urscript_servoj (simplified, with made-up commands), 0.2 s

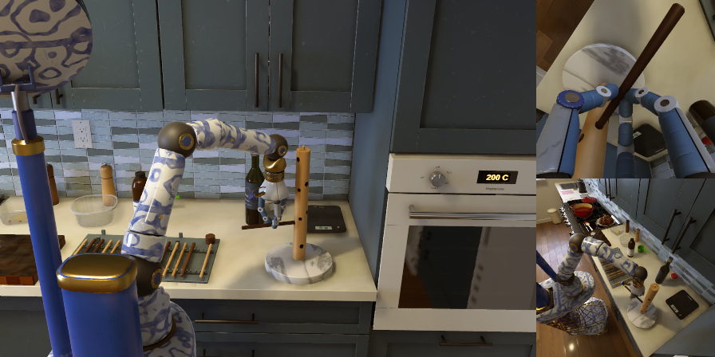R joints 18 27 -30 87 17 68 -69, 448 -305 171, 5 1 -100, 95 32 5, 6, tips 0 -18 146, 5 4 146, -7 4 145. Torso joints 575. Base. Camera -969 -372 906, 92 5 -38, 6 -100 1
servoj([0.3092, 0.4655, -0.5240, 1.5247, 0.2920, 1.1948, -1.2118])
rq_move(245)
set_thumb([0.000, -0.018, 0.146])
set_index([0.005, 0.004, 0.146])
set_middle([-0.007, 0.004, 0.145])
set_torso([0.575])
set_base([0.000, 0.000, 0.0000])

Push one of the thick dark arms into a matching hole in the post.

servoj([0.2860, 0.4760, -0.5461, 1.5159, 0.3501, 1.1625, -1.0185])
rq_move(255)
set_thumb([0.000, -0.008, 0.142])
set_index([-0.006, -0.003, 0.138])
set_middle([0.003, -0.002, 0.139])
set_base([0.000, 0.000, 0.0001])
